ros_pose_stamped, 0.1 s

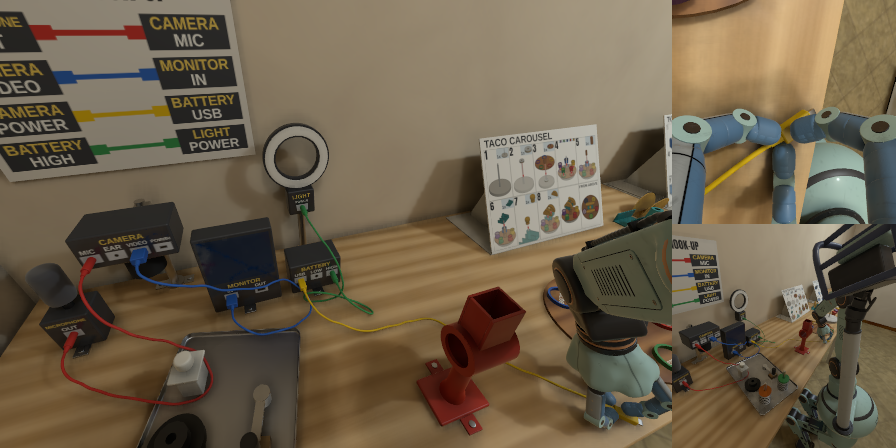R 155 -290 5, -34 -31 -89, -91 34 23, 11, tips 0 -12 133, 12 7 133, -12 7 133. Base. Camera 106 182 487, 78 -26 -56, -32 -95 0
pose: {position: {x: 0.1550, y: -0.2897, z: 0.0055}, orientation: {x: 0.575, y: -0.783, z: 0.024, w: 0.236}}
gripper: {position: 0.0107}
thumb: {thumb_x: 0.0000, thumb_y: -0.0115, thumb_z: 0.1328}
index: {index_x: 0.0123, index_y: 0.0070, index_z: 0.1330}
middle: {middle_x: -0.0125, middle_y: 0.0072, middle_z: 0.1333}
base: {forward: 0.0000, left: 0.0000, turn_left: 0.000}

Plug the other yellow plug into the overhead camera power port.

pose: {position: {x: 0.1551, y: -0.2901, z: 0.0038}, orientation: {x: 0.575, y: -0.783, z: 0.023, w: 0.236}}
gripper: {position: 0.0083}
thumb: {thumb_x: 0.0000, thumb_y: -0.0128, thumb_z: 0.1326}
index: {index_x: 0.0064, index_y: 0.0040, index_z: 0.1331}
middle: {middle_x: -0.0129, middle_y: 0.0073, middle_z: 0.1330}
base: {forward: 0.0000, left: -0.0001, turn_left: 0.000}
